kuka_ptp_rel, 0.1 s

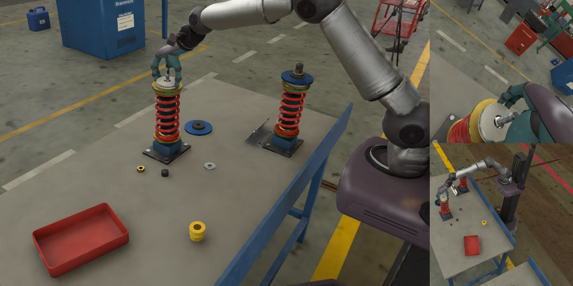R joints -12 48 -23 65 29 34 -17, 754 10 1013, 0 0 -100, 100 -1 0, 60, tips 15 10 124, 24 84 125, 6 85 125, -10 42 56, -22 42 51. Torso joints 694. Base. Camera 65 869 1502, 42 -72 -55, -84 -54 7

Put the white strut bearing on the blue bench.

PTP_REL {A1 -0.07, A2 -0.11, A3 -0.08, A4 -0.04, A5 -0.06, A6 0.15, A7 0.10}
GRIP(45.0)
